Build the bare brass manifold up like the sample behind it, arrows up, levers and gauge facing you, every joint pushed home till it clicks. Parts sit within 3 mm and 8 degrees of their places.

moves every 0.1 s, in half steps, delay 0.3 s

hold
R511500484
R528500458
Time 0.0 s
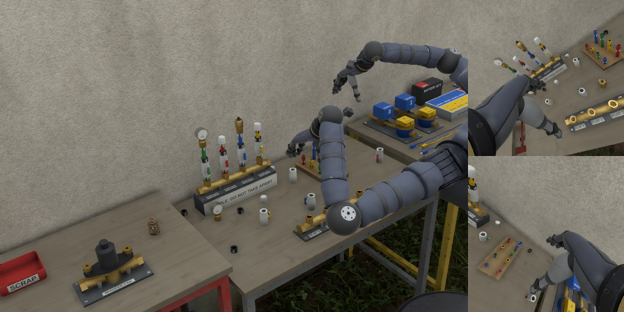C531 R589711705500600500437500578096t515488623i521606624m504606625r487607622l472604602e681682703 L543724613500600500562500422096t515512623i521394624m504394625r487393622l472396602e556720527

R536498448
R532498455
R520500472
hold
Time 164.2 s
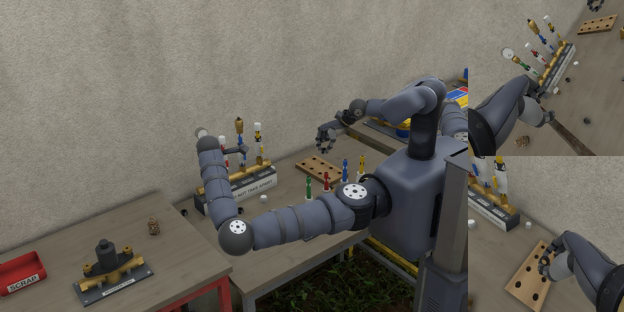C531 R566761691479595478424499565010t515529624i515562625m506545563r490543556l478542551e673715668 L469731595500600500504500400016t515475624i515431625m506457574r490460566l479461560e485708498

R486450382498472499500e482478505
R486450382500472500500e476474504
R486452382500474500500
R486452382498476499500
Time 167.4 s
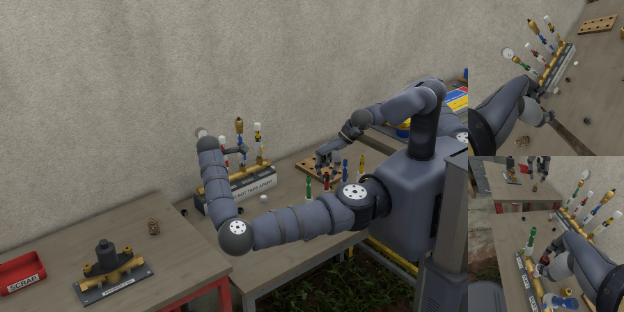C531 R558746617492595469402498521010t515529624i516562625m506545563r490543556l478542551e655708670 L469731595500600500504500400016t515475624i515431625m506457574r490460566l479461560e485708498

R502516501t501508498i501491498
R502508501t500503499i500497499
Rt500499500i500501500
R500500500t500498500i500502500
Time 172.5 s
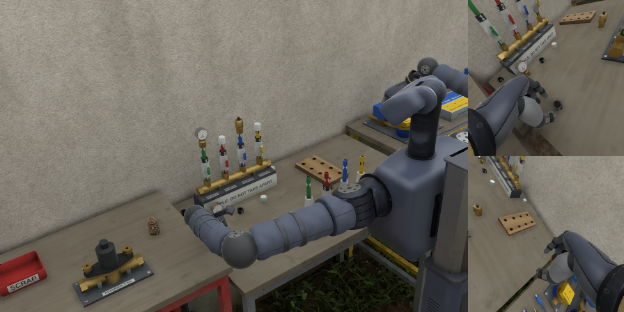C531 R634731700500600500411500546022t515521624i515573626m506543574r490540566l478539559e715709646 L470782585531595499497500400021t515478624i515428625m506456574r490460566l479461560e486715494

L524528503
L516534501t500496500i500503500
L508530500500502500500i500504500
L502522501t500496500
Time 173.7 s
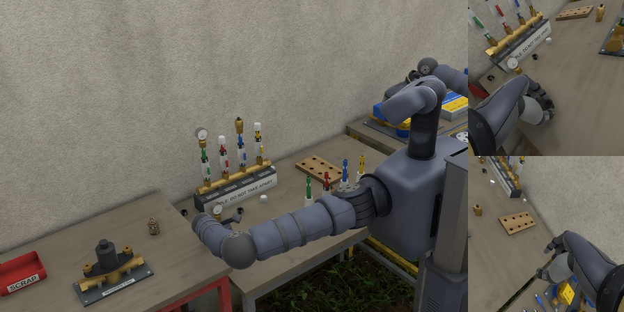C531 R634731700500600500411500546022t515521624i515573626m506543574r490540566l478539559e715709646 L475790586531595499496500400011t515472624i515434626m506456574r490460566l479461560e486716495

L500496500m500500497r500500497
L501486504t501488497m500500497r500500497l501499497
L503472511500502500500i501511497m500500497r500500497
L516464532500510500500m500500497r500500497l500500498
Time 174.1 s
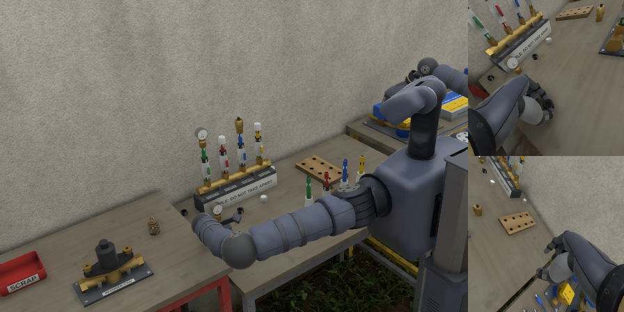C531 R634731700500600500411500546022t515521624i515573626m506543574r490540566l478539559e715709646 L475790586531595499496500400009t515471624i516436625m506456571r490460563l479461557e486716495

L533460553500518500500m500500497r500500497l500500498
L554458565501524498500e482500549
L570456568500528500500t502488497m500500497r500499498l500499498e482498555
L580456564500530500500e483498562
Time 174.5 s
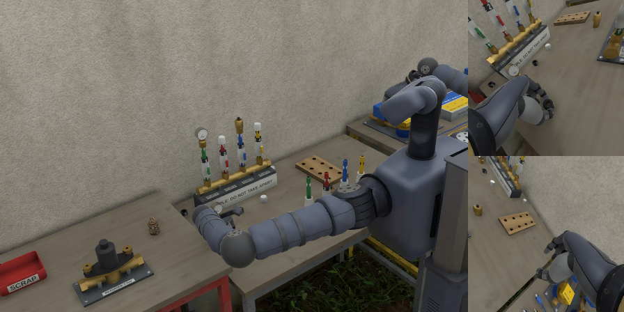C531 R634731700500600500411500546022t515521624i515573626m506543574r490540566l478539559e715709646 L479783592530595497489500401009t515471624i515436625m506456568r490460560l479461554e485716499

L585458559500532500500m500500497r500499498l500499498e485496560
L586458556501534498500
L586458556501536498500
L589458554500536500500t501488497m500499499r499499499l500499499
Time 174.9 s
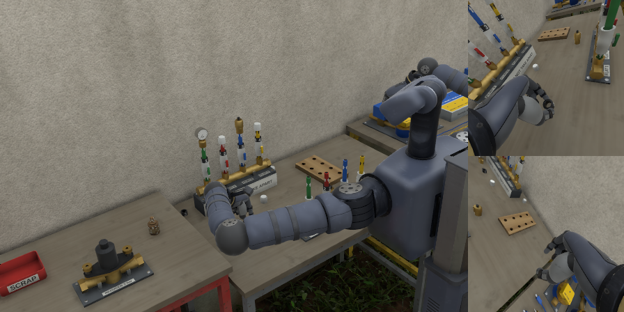C531 R634731700500600500411500547022t515521624i515573626m506543574r490540566l478539559e716709646 L495774606529595490468500405009t515470624i515436625m506456565r491460558l479460552e481716511

L590458555502536501500
L591460553502538499500e502490590
L590460550501538498500r500498500e508484598
L590462548500538500500
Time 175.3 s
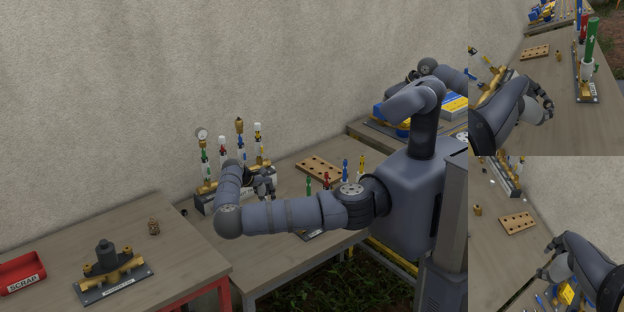C531 R634731700500600500411500546022t515521624i515573626m506543574r490540566l478539559e715709646 L514765617526595483444501417009t515470624i515436625m506455563r490459556l478459551e479715528

L593462547500536500500
L593462545501536498500
L594462543501538498500e536486602
L594460543502538499500e547480605
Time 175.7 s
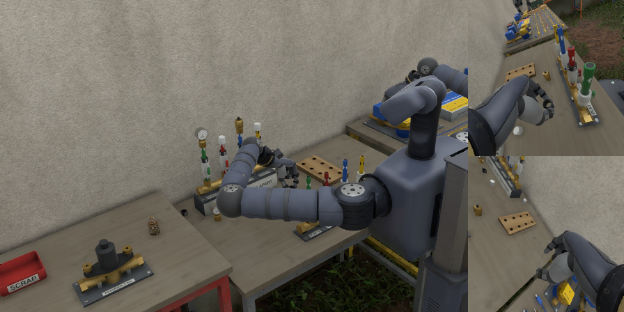C531 R634731700500600500411500547022t515521624i515573626m506543574r490540566l478539559e715709646 L533756627520595477423501437010t515470624i515436625m506455563r490457556l478458551e482713550

L596462544502536501500e556480603
L596462542500536500500e565482600
L597462538501534498500e571482593
L598462536501532498500e578480584
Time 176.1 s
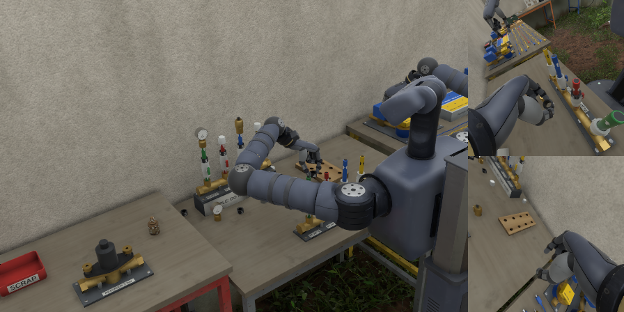C531 R634731700500600500411500546022t515521624i515573626m506543574r490540566l478539559e716708646 L553748637513595473408502461010t515470624i515436625m506455563r490457556l478458551e492709571

Re501492496 L599462532502532499500
L601462526502530501500
L598462520500528500500
L584472503500522500500
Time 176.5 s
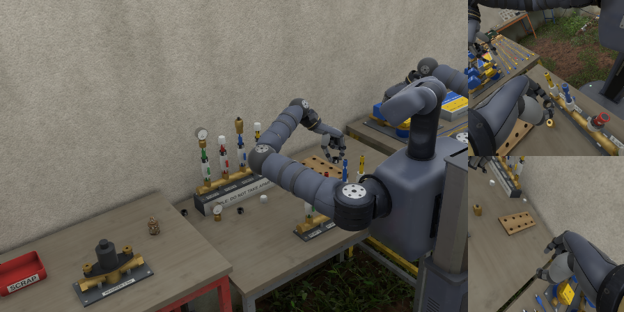C531 R634731700500600500411500546022t515521624i515573626m506543574r490540566l478539559e715708646 L574740644507595470401502485010t515470624i515436625m506455563r490457556l478458551e509705590

L563480491501516498500
L530490488501508498500
hold
L499500498500500500500
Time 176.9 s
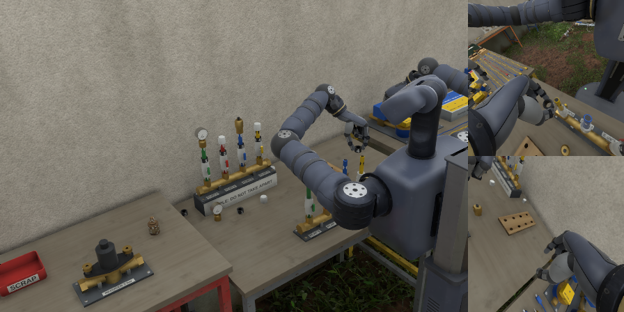C531 R634731700500600500411500546022t515521624i515573626m506543574r490540566l478539559e716708645 L592734646502595469400502502010t515470624i515436625m506455563r490457556l478458551e524702600

hold
hold
L498504491498500501500
L495508482
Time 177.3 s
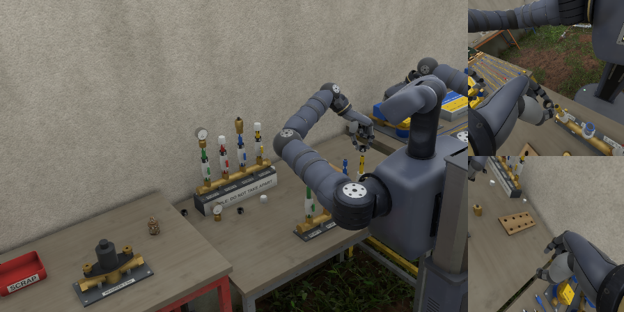C531 R634731700500600500411500546022t515521624i515573626m506543574r490540566l478539559e716708645 L593733645501595469400503504010t515470624i515436625m506455563r490457556l478458551e525702600

L495508482496500501500
L496508484496500501500t500489497
L498510491
L499514498
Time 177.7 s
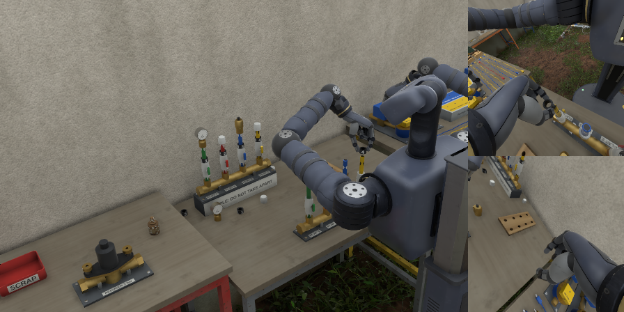C531 R634731700500600500411500546022t515521624i515573626m506543574r490540566l478539559e716708645 L593735642501595467400502504010t515470624i515436625m506455563r490457556l478458551e523702599

L500518500
L500520500
L501516498
L501512498
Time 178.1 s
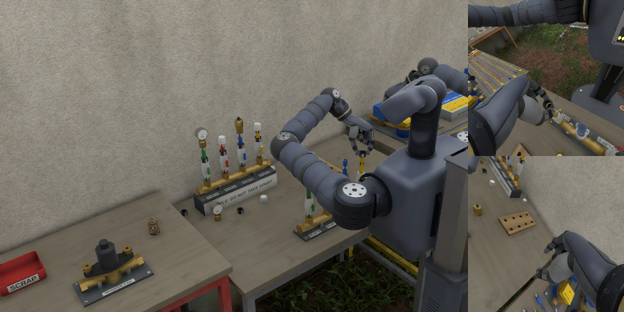C531 R634731700500600500411500546022t515521624i515573626m506543574r490540566l478539559e716708645 L593737641500594466400502504009t514470624i515436625m506455563r490457556l478458551e522704599

L500506500
hold
L500500500
hold
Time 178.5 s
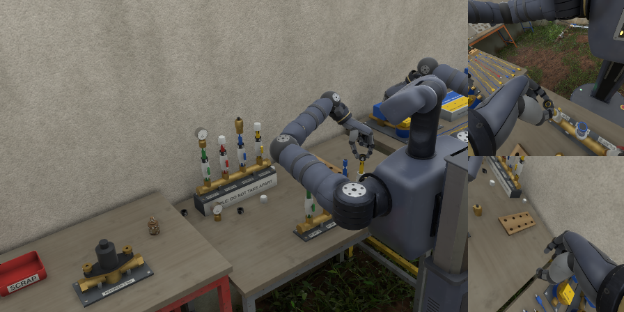C531 R634731700500600500411500546022t515521624i515573626m506543574r490540566l478539559e716708645 L593740641500594466400502504009t514470624i515436625m506455563r490457556l478458551e522706599

hold
hold
hold
L499500498
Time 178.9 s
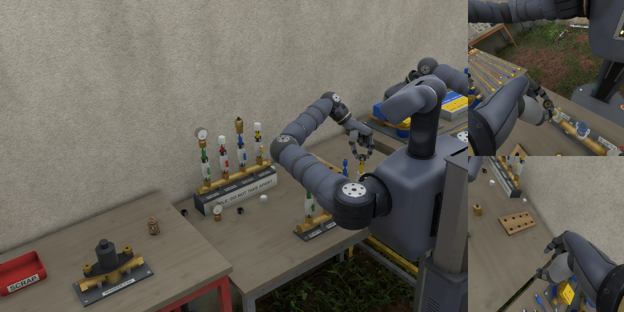C531 R634731700500600500411500546022t515521624i515573626m506543574r490540566l478539559e716708645 L593740641500594466400502504009t514470624i515436625m506455563r490457556l478458551e522706599

hold
hold
hold
L500512500
L498526499e498506499
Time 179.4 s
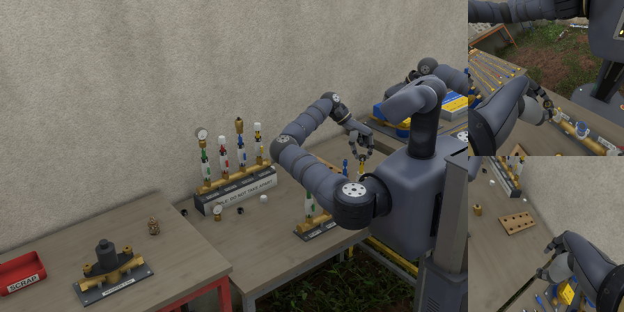C531 R634731700500600500411500546022t515521624i515573626m506543574r490540566l478539559e716708645 L593740641500594466400502504009t514470624i515436625m506455563r490457556l478458551e522706599

L497536497
L497536497
L497538497
L497538497
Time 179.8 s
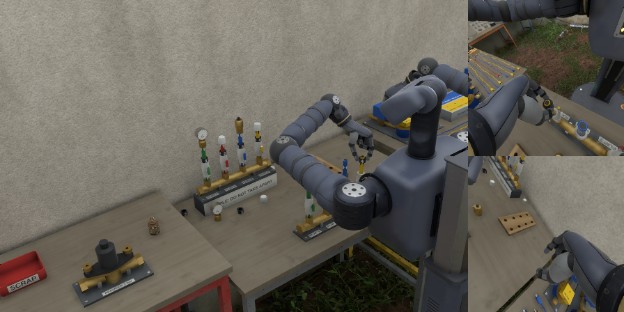C531 R634731700500600500411500546022t515521624i515573626m506543574r490540566l478539559e716708645 L593743641500594466400502504009t514470624i515436625m506455563r490457556l478458551e521707599

L496528499
L498516499t501491498i501509498
L498508499t501497499i501503499
Lt500501500i500499500
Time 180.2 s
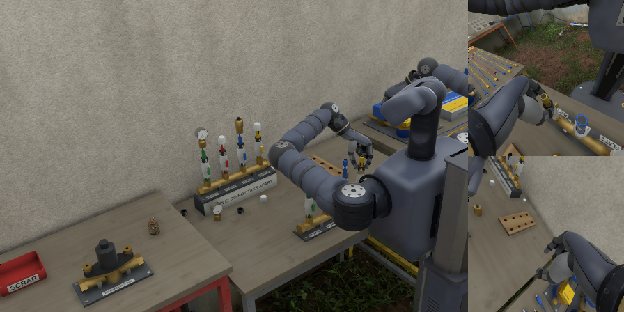C531 R634731700500600500411500546022t515521624i515573626m506543574r490540566l478539559e715708646 L592752640500594466400502504009t514470624i515436625m506455563r490457556l478458551e520712598

Lt500502500i500498500
L500500500t500504500i500497500
Lt500505500i500496500
Lt501505500i500496500m500501505r500501502l500501504
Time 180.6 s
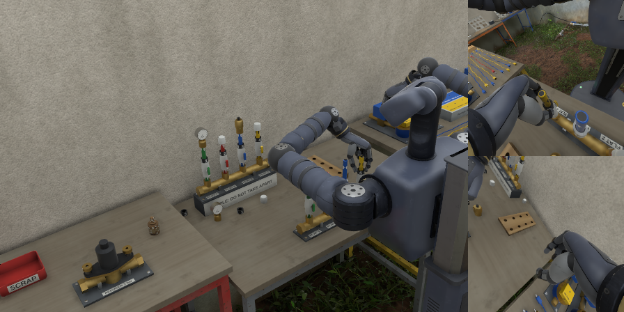C531 R634731700500600500411500546022t515521624i515573626m506543574r490540566l478539559e715708646 L592754640500594466400502504011t514471624i515434625m506455563r490457556l478458551e520713598

Li500497500m500502507r500502506l500501503
Lm500501509r500501505l501502506
Lr500501503l500501503
Lm500500502r500500502
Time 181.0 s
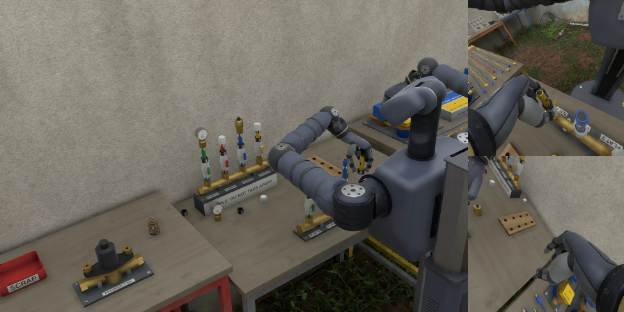C531 R634731700500600500411500546022t515521624i515573626m506543574r490540566l478539559e715708646 L592754640500594466400502504018t514476624i515430625m506456565r490458557l478459552e520713598

Lm500500502r500500502l500500502
Lm500500502r500500502
Lr500500502
Lr500500502l501500502
L500496500
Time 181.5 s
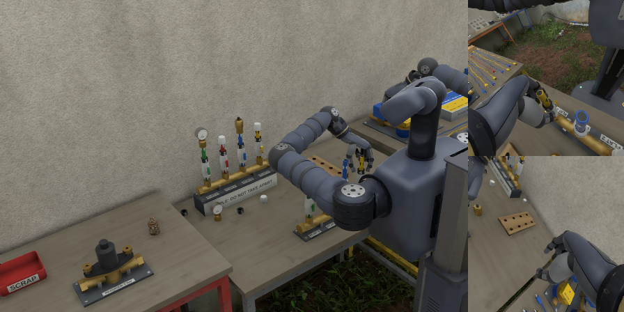C531 R634731700500600500411500546022t515521624i515573626m506543574r490540566l478539559e715708646 L592754640500594466400502504019t515477624i515429625m507457572r490459563l478460557e520713598

L500482500r500501501
L500462500r500501501
L501434498e502460501
L494416498500498500500t500501501i500499500e497448495
L465422498500486500500
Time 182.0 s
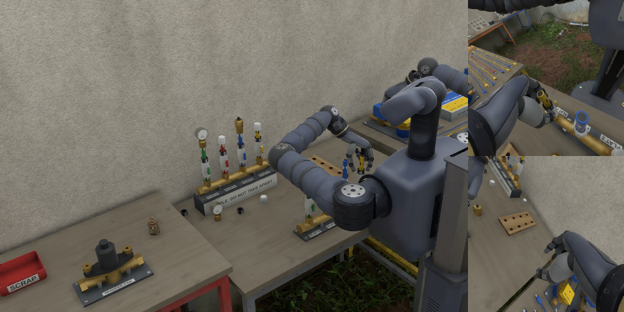C531 R634731700500600500411500546022t515521624i515573626m506543574r490540566l478539559e715708646 L592751640500594466400502504019t515477624i515429625m507457574r490459565l479461559e520711598

L428446496500470500500t500501500
L397482496500458500500
L383518494500450500500e405506417
L381538493500446500500e410510408
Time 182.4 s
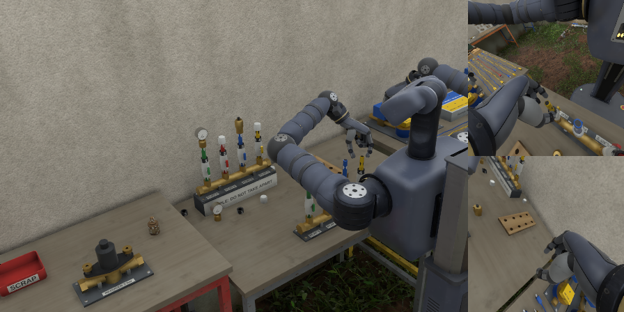C531 R635732700500600500411500546022t515521624i515573626m506543574r490540566l478539559e716708645 L587736640503594467400501496021t515478625i515428626m507457574r490460566l479461559e514702594

L385542494500444500500
L390544494499442502500
L391544494499442502500
L396544493501442502500
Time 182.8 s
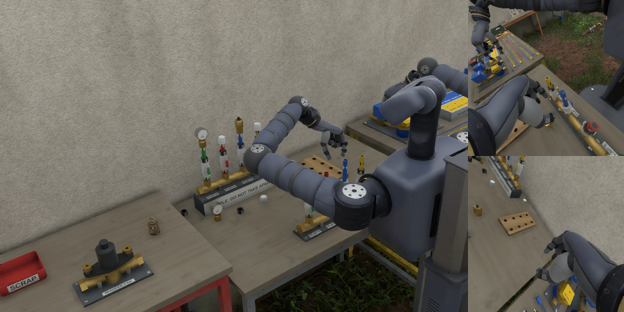C531 R634731700500600500411500546022t515521624i515573626m506543574r490540566l478539559e716708646 L563739639515594470408502460021t515478624i515428626m507457574r490460566l479461559e495705575

L398544494501442502500e462508412
L400546494499442502500e471504419
L402548493500444500500e478508425
L400550493500444500500e483508429
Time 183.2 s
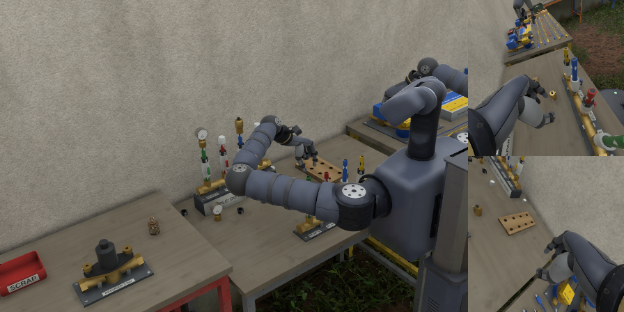C531 R634731700500600500411500546022t515521624i515573626m506543574r490540566l478539559e716708646 L543748639524595478430501429021t515478624i515428626m507457574r490460566l479461559e486708560

L398550494499442502500
L396552493501442502500
L394554493501444502500
L391556494499446502500
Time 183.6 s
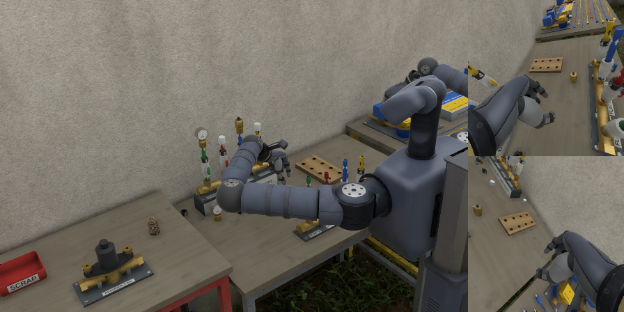C531 R634731700500600500411500546022t515521624i515573626m506543574r490540566l478539559e716708645 L519759638531595491471500404021t515478624i515428626m507457574r490460566l479461559e480710540

L393556495499450502500e498502479
L408548495499458502500e499502487
L430536497499470502500
L463522498499484502500
